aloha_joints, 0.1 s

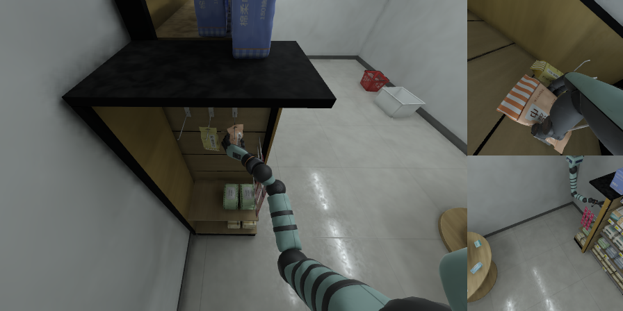R joints 84 10 99 -33 -18 -78, 198 -608 355, 0 -100 -5, 100 0 0, 52, tips 16 11 125, 23 79 125, 5 77 125, -13 74 122, -34 74 109. Torso joints 358. Base. Head -90 52. Camera 200 -75 917, 0 -62 -79, -100 0 0
[1.465, 0.173, 1.720, -0.570, -0.318, -1.369, 0.54, 0.016, 0.011, 0.125, 0.023, 0.079, 0.125, 0.005, 0.077, 0.125, -0.013, 0.074, 0.122, -0.034, 0.074, 0.109, 0.358, 0.000, 0.000, 0.000, -1.569, 0.907]

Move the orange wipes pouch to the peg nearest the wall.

[1.457, 0.108, 1.801, -0.564, -0.330, -1.362, 0.38, 0.015, 0.017, 0.125, 0.023, 0.077, 0.125, 0.005, 0.076, 0.125, -0.013, 0.072, 0.122, -0.034, 0.073, 0.109, 0.358, 0.000, 0.000, 0.000, -1.568, 0.907]
